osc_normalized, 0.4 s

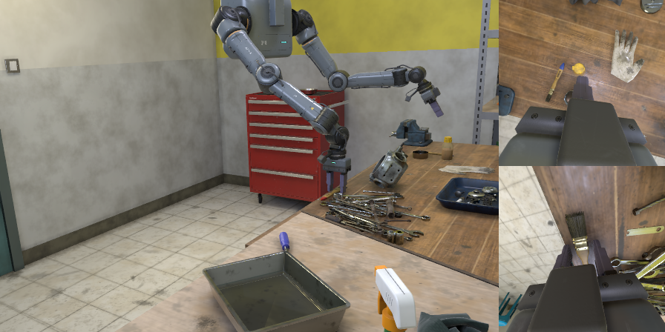R 546 -189 794, 0 -1 -100, 99 12 0, 43. L 635 514 1000, 45 21 -86, 29 -95 -8, 0. Base. Camera 1503 -1611 1317, -69 69 -24, 71 70 -4

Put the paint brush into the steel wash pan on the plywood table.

[0.002, 0.001, -0.006, 0.000, 0.000, 0.000, 0.95, 0.004, -0.001, 0.003, 0.000, 0.000, 0.000, 1.00, 0.000, 0.000, 0.000]
